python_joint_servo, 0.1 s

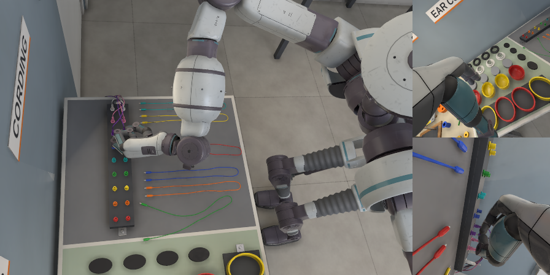R joints 142 20 -126 111 -151 96 -126, 809 -106 51, 41 -82 -39, 90 43 4, 0, tips 23 47 133, 27 68 136, 9 55 80. L joints 4 69 77 133 89 -100 22, 435 518 253, 0 0 -100, -100 0 0, 119, tips 21 14 152, 30 -130 154, 6 -130 154. Torso joints 281. Base. Camera 805 437 1068, -22 -44 -87, -98 11 19
right.servo_j([2.476, 0.349, -2.197, 1.933, -2.635, 1.676, -2.207])
right.gripper.move(0.000)
right.move_thumb(0.023, 0.047, 0.133)
right.move_index(0.027, 0.068, 0.136)
right.move_middle(0.009, 0.055, 0.080)
left.servo_j([0.076, 1.200, 1.337, 2.315, 1.550, -1.743, 0.387])
left.gripper.move(0.119)
left.move_thumb(0.021, 0.014, 0.152)
left.move_index(0.030, -0.130, 0.154)
left.move_middle(0.006, -0.130, 0.154)
torso.move(0.281)
base.move(0.000, 0.000, 0.000)

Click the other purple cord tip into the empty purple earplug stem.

right.servo_j([2.475, 0.348, -2.198, 1.932, -2.635, 1.676, -2.206])
right.move_thumb(0.025, 0.056, 0.128)
right.move_index(0.029, 0.058, 0.130)
right.move_middle(0.009, 0.055, 0.081)
